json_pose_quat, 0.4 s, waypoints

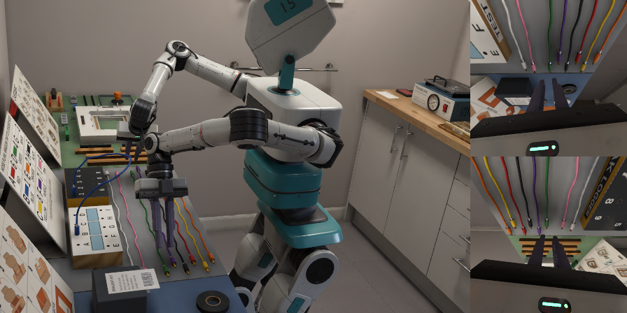R 472 -291 83, 2 -56 -83, 99 -11 9, 20. L 479 271 82, 2 56 -83, -99 -9 -9, 20. Base. Camera 768 1420 840, -34 -86 -39, -94 33 10
{"right": {"position": [0.472, -0.291, 0.083], "rotation": [0.225, 0.720, 0.629, -0.186], "gripper": 0.020}, "left": {"position": [0.479, 0.271, 0.082], "rotation": [0.227, -0.714, 0.636, 0.188], "gripper": 0.020}, "base": [0.000, 0.000, 0.000]}

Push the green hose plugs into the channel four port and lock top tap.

{"right": {"position": [0.467, -0.296, 0.029], "rotation": [0.266, 0.658, 0.651, -0.271]}, "left": {"position": [0.476, 0.275, 0.029], "rotation": [0.270, -0.653, 0.654, 0.270]}}
